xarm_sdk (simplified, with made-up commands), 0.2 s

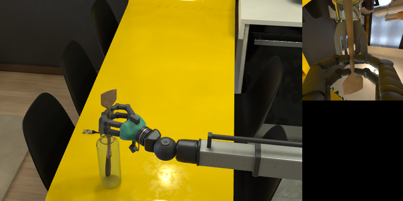R 842 589 330, 97 24 8, -24 97 4, 6, tips 18 -12 130, 18 10 130, -18 10 130, -18 -11 130. Camera -237 1197 1292, 65 -47 -60, -60 -80 -1
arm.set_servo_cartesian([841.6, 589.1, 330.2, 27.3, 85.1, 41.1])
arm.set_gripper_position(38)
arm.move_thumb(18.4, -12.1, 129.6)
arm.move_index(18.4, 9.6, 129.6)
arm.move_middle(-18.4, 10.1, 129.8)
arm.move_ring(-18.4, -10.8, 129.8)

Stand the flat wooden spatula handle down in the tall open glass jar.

arm.set_servo_cartesian([841.6, 589.1, 326.2, 27.2, 85.1, 41.1])
arm.set_gripper_position(0)
arm.move_thumb(18.4, -9.0, 128.2)
arm.move_index(18.4, 3.9, 126.4)
arm.move_middle(-18.4, 2.1, 124.4)
arm.move_ring(-18.4, -2.8, 125.5)
